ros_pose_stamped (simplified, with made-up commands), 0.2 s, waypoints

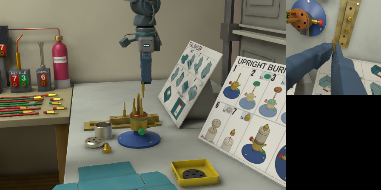R 713 -58 165, 0 0 -100, 50 86 0, 3. Base. Camera 98 -1012 427, 52 82 -26, 84 -54 -1
pose: {position: {x: 0.7134, y: -0.0581, z: 0.1651}, orientation: {x: 0.260, y: 0.966, z: 0.001, w: 0.002}}
gripper: {position: 0.0033}
base: {forward: 0.0000, left: 0.0000, turn_left: 0.000}

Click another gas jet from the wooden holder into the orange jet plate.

pose: {position: {x: 0.6796, y: -0.1149, z: 0.1691}, orientation: {x: 0.152, y: 0.988, z: 0.001, w: 0.000}}
gripper: {position: 0.0000}
base: {forward: -0.0001, left: 0.0000, turn_left: 0.000}
